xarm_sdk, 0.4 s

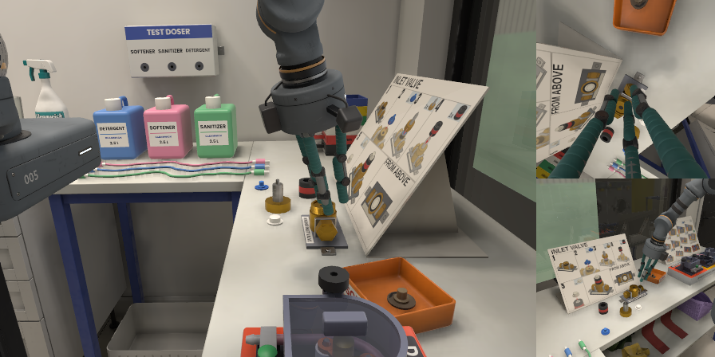R 541 120 89, 23 18 -96, -31 -92 -25, 27. Camera 464 -437 311, -4 95 -32, 100 3 -2
arm.set_servo_cartesian([541.1, 120.4, 89.3, -165.5, -8.7, -20.9])
arm.set_gripper_position(177)

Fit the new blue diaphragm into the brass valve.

arm.set_servo_cartesian([502.5, 212.5, 94.0, -169.8, -5.0, -6.4])
